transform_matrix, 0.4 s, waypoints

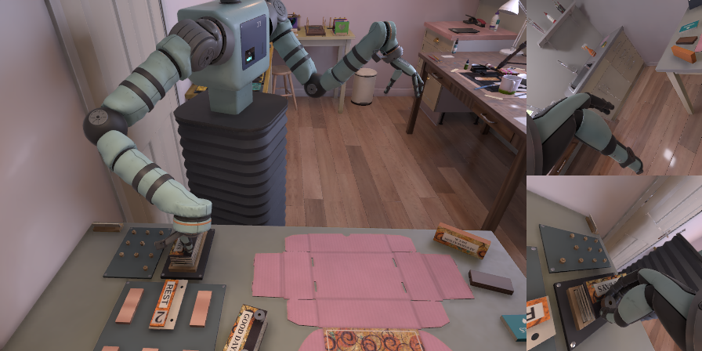R 100 -515 899, 0 1 -100, -75 66 0, 15, tips 14 25 104, 20 53 105, 5 52 105. L 525 184 1116, 0 0 -100, -100 0 0, 81, tips 13 10 103, 18 -89 104, 3 -90 105. Base. Camera 527 -976 1519, -34 75 -57, 92 40 -3
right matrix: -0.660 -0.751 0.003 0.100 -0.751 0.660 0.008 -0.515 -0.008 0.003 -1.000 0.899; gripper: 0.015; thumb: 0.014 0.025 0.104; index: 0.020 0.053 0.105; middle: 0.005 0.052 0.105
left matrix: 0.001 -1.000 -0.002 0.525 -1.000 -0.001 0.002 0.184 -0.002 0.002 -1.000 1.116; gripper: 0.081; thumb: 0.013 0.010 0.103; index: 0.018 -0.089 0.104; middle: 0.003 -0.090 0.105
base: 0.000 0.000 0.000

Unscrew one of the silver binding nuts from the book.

right matrix: 0.111 -0.994 0.001 0.099 -0.994 -0.111 0.005 -0.514 -0.005 -0.001 -1.000 0.900; gripper: 0.001; thumb: 0.014 0.036 0.101; index: 0.019 0.047 0.104; middle: 0.005 0.048 0.103
left matrix: 0.000 -1.000 -0.001 0.524 -1.000 0.000 0.001 0.184 -0.001 0.001 -1.000 1.116
